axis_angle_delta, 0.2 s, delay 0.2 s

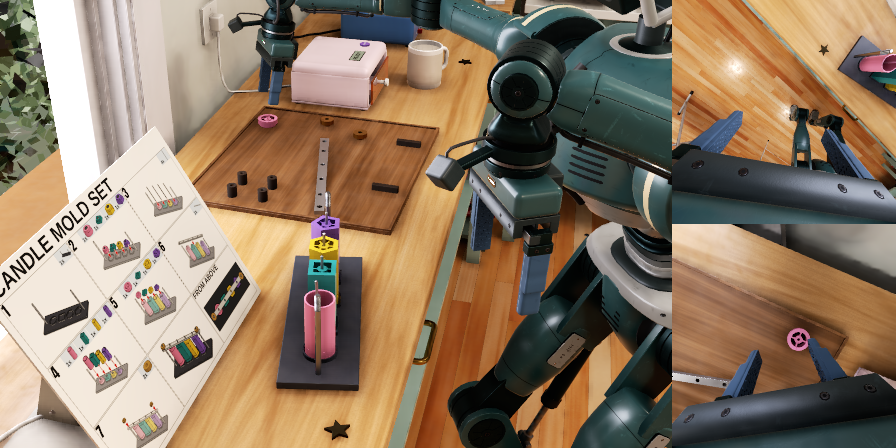R 454 -654 92, 17 3 -98, 10 -99 -1, 65. L 380 336 284, 0 0 -100, 0 -100 0, 110. Base. Camera 732 1017 786, -21 -83 -51, -97 24 0

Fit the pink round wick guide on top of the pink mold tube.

right position: 0.1 -2.3 -3.5; rotation: -0.98 -0.11 -0.19 0.4
left position: 0.0 0.0 0.0
base: 0.0 0.0 0.0
